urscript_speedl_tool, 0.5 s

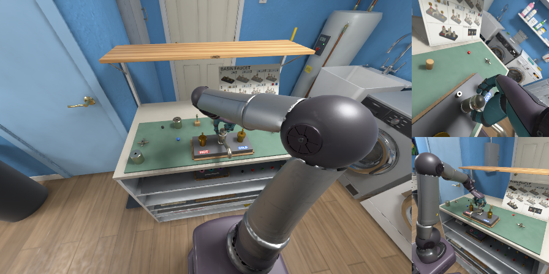R 82 452 482, -1 100 0, 91 1 42, 40, tips 15 19 124, 24 74 125, 7 75 125, -10 41 64, -22 39 58. Base. Head -7 46. Camera 580, 0 72 70, 100 0 0

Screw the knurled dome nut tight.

speedl(in_tool([-0.002, -0.003, -0.001, 0.00, 0.00, -1.46]), a=5)
rq_move(148)
set_thumb([0.000, 0.000, 0.000])
set_index([0.000, 0.000, 0.000])
set_middle([0.000, 0.000, 0.000])
set_ring([0.000, -0.002, 0.003])
set_little([0.002, 0.000, 0.002])
set_base([0.000, 0.000, 0.000])
set_head([0.00, 0.00])
